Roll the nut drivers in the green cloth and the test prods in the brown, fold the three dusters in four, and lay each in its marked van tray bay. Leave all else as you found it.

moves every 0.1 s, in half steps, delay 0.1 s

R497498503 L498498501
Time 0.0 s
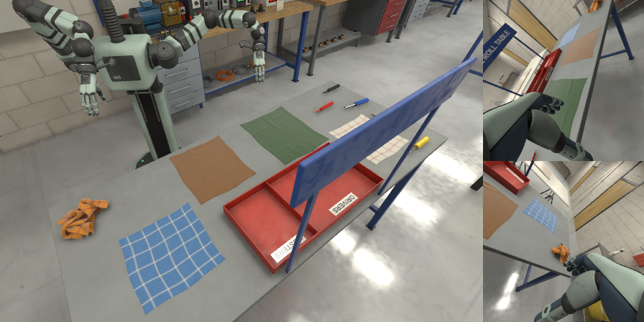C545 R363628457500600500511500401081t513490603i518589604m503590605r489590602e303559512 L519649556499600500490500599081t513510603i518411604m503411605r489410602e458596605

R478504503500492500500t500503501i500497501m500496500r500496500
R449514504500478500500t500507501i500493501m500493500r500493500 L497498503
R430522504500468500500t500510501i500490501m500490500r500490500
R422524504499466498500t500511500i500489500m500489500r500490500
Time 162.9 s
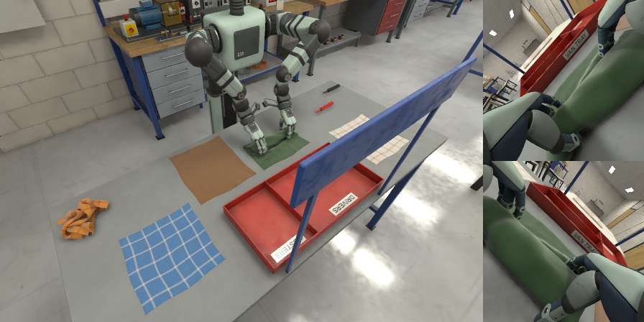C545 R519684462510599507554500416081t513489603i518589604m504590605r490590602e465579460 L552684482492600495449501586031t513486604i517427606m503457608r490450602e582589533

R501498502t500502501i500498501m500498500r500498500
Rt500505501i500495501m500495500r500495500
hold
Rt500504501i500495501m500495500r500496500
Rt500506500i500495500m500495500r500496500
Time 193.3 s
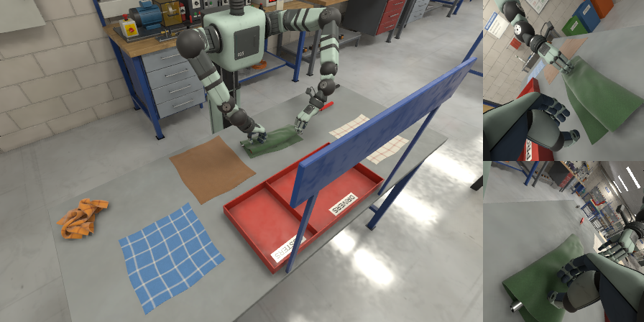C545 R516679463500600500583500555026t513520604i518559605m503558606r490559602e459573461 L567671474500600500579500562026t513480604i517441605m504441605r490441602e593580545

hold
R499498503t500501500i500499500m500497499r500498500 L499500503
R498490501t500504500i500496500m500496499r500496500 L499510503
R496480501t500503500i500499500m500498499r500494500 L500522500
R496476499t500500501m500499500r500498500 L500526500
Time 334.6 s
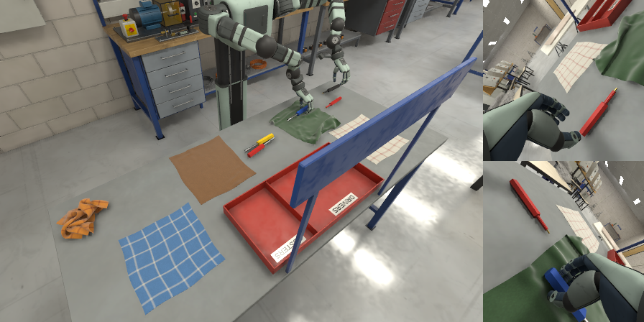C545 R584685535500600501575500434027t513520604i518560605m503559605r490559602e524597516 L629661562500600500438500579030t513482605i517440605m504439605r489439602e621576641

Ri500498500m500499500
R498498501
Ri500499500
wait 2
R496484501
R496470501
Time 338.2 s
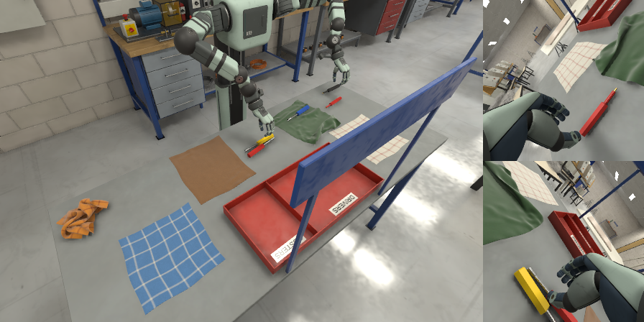C545 R525670467500600500574500433026t513520604i518559605m503558605r489559602e451579485 L629661562500600500438500579030t513482605i517440605m504439605r489439602e621576642

R449500445
R475500474
hold
hold
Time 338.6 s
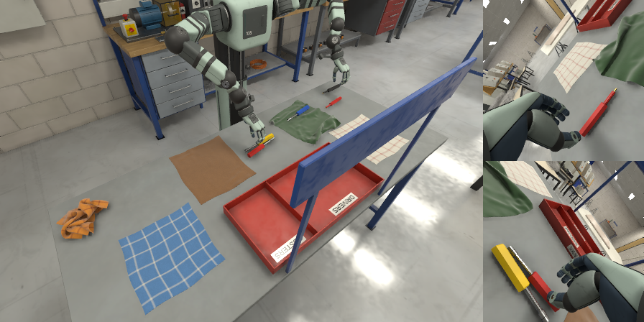C545 R517670458501600500574499433026t513520604i518559605m503558605r489559602e442579487 L629661561500600500438500579030t513482605i517440605m504439605r489439602e621576641

hold
R499498503
R498500501t500499500i500501500m500502500r500501500
R499508498500502500500
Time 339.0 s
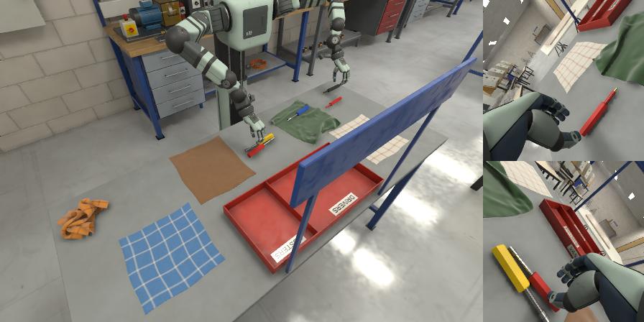C545 R517670458500600500574499433026t513520604i518559605m503558605r489559602e442579487 L629661562500600500438500579030t513482605i517440605m504439605r489439602e621576641

R503518495501504502500r500501500
R504522492501506502500i500501500
R504522492500506500500
R504522492e515520493
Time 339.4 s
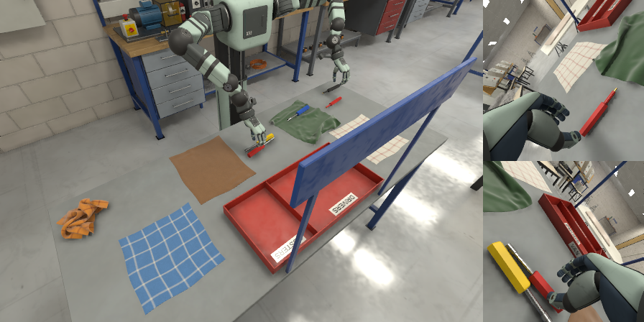C545 R518674456499600500572501430028t512519604i518560605m503560605r489560602e445581486 L629661561500600500438500579030t513482605i517440605m504439605r489439602e621576641

R502522493500504500500
R499522496
R499522498
R498524501
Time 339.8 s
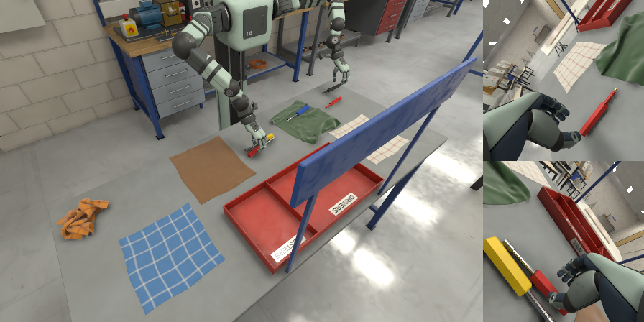C545 R519679455500600500570501429029t512519604i518560605m503560605r489560602e448584485 L629661562500600500438500579030t513482605i517440605m504439605r489439602e621576642

R499520503
R499512503
hold
hold
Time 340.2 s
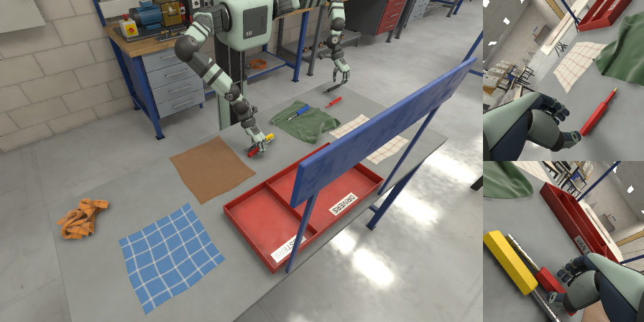C545 R519683455499600500570501429029t512519604i518560605m503560605r489560602e450586485 L629661561500600500438500579030t513482605i517440605m504439605r489439602e621576642

hold
R498500501
R498504501
R499506503
R499508503
R498508501
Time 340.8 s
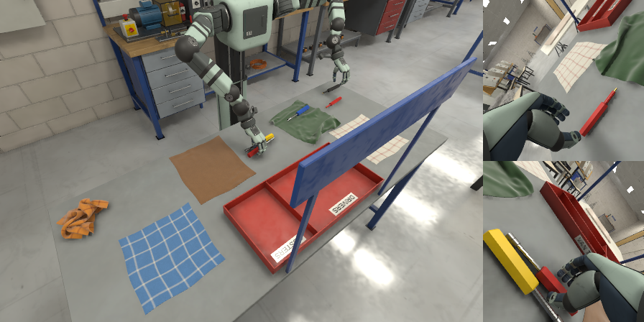C545 R519684455500600500570500429029t512519604i518560605m503560605r489560602e450587485 L629661562500600500438500579030t513482605i517440605m504439605r489439602e621576642

R498508501
R498508501
R498508501499500498500
R499498503500500500500
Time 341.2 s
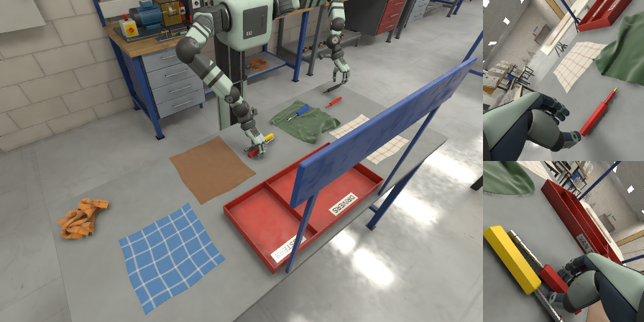C545 R519685455500600500570500429029t512519604i518560605m503560605r489560602e451588485 L629661562500600500438500579030t513482605i517440605m504439605r489439602e621576642

R497498503
hold
hold
hold
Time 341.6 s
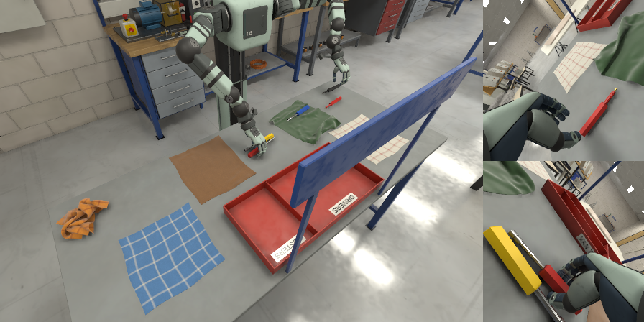C545 R519685455500600500570501429029t512519604i518560605m503560605r489560602e451588485 L629661562500600500438500579030t513482605i517440605m504439605r489439602e621576641

hold
Rt500501500m500499500r500499500
R498498501499500498500t500504500i500496500m500496500r500495500
hold
Rt500504500i500495500m500495500r500495500
Rt500499500i500495500m500495500
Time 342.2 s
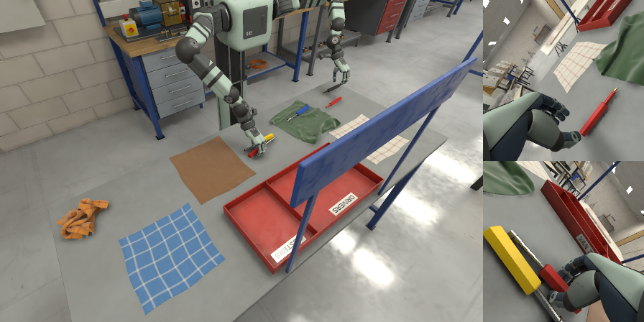C545 R519685455500600500570500429024t513521604i518557605m503557605r489557602e450588485 L629661562500600500438500579030t513482605i517440605m504439605r489439602e621576642

Rm500495500r501500500
Ri500495500m500495500r500501500
Ri500495500m500501500
Rt500503500i500499500m500499500r500499500
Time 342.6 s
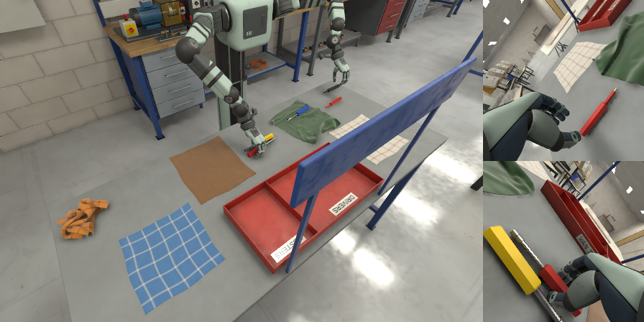C545 R519685455500600500570500429021t513519605i518552606m503552606r490556602e450588485 L629661562500600500438500579030t513482605i517440605m504439605r489439602e621576642

Rt501511498i500496499m500498499
Rt502519495i499493497m501495498r500497499
Rt502521494i499489496m501494498r500497499
Rm501493497
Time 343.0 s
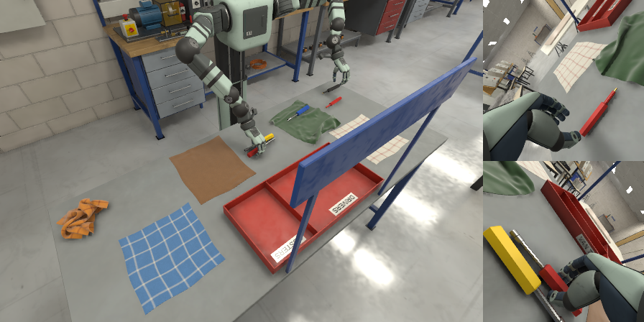C545 R519685455500600500570500429017t513523604i518552605m503552605r490554602e450588485 L629661562500600500438500579030t513482605i517440605m504439605r489439602e621576642

Ri500487495m500492497
hold
Rt501518494
Ri499489496
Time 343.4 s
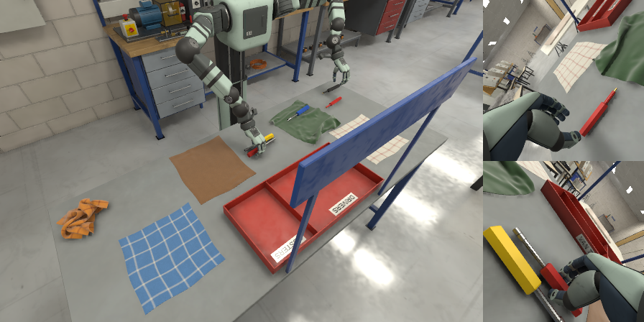C545 R519685455500600500570500429016t513523604i519551605m503551605r490554602e450588485 L629661562500600500438500579030t513482605i517440605m504439605r489439602e621576642

hold
hold
hold
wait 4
R500490500
